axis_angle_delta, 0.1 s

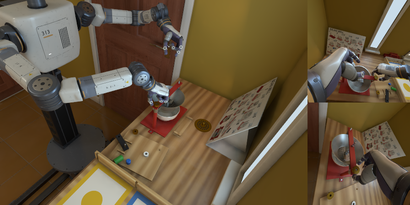R 631 106 1038, 0 0 -100, 51 86 0, 23, tips 16 20 124, 15 73 125, 6 44 75, -10 40 66, -21 39 60. L 587 270 1207, 26 -72 -64, -94 -34 -1, 19, tips 15 -23 125, 15 -71 125, 7 -43 74, -10 -40 66, -21 -39 60. Base. Camera 960 -500 1686, -36 63 -69, 83 55 8

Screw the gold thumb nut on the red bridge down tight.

right position: 0.0 0.0 -1.1; rotation: -0.28 0.95 -0.17 0.1; gripper: 2.3; thumb: 0.0 -0.1 0.0; index: 0.0 -0.1 0.0; middle: 0.0 0.0 0.0; ring: 0.0 0.0 0.0; little: 0.0 -0.1 0.0
left position: 0.0 0.0 0.0; gripper: 1.9; thumb: 0.0 0.0 0.0; index: 0.0 0.1 0.0; middle: 0.0 0.0 0.0; ring: 0.0 0.0 -0.1; little: 0.0 0.0 -0.1
base: 0.0 0.0 0.0
